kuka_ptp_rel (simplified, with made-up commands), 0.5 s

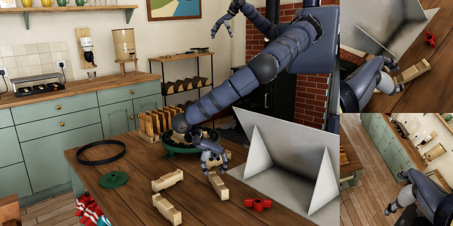R joints 80 57 -43 108 -111 102 -141, 530 -302 490, 0 0 -100, 100 0 0, 96, tips 15 -12 123, 21 106 124, 4 106 125, -13 107 122, -28 104 102. L joints 49 69 -83 56 109 -91 -162, 325 565 56, 0 0 -100, 79 61 0, 42, tips 15 -18 124, 24 -75 125, 7 -75 126, -10 -40 66, -21 -39 59. Torso joints 788. Base. Camera 62 1389 560, 44 -85 -30, -90 -44 -7

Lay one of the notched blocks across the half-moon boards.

R: PTP_REL {A1 0.01, A2 0.04, A3 0.03, A4 0.07, A5 0.04, A6 0.02, A7 0.03}
L: PTP_REL {A1 -1.95, A2 -2.39, A3 0.25, A4 -3.65, A5 0.16, A6 1.65, A7 -1.98}
L: GRIP(42.3)
